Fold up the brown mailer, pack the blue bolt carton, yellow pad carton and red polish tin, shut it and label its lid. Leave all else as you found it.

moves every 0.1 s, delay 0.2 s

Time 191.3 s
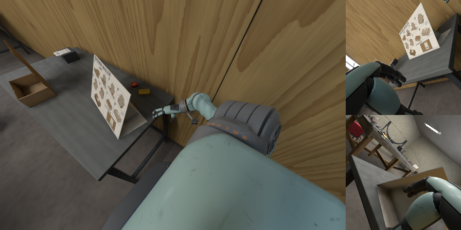C555 R492622330458591499409458498081t513490603i517589604m503589605e580609286 L400622216492591541518542411059t513497604i518425605m504425605e469615150 E448553

B500489513
B500495506
hold
hold
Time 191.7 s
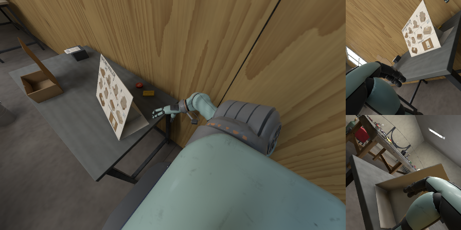C555 R492622330458591499409458498081t513490603i517589604m503589605e580609284 L400622216492591541518542411059t513497604i518425605m504425605e467615149 E448553

hold
hold
hold
R495501514498508498500t500507501i500497501m500496500
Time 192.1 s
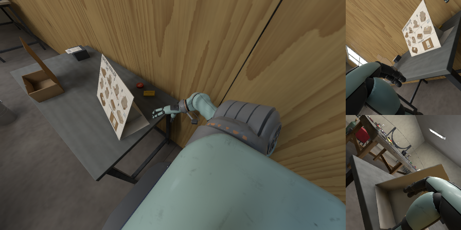C555 R492622331458591499409458498081t513490603i517589604m503589605e581609285 L401622217492591541518542411059t513497604i518425605m504425605e468615150 E448553

R489504527497515496500t500508501i500495501m500494500
R486504530496517496500
R486504531496518496500i500495500m500495500e477513511
R486504531497519496500t500504500i500498500m500498500e473514510
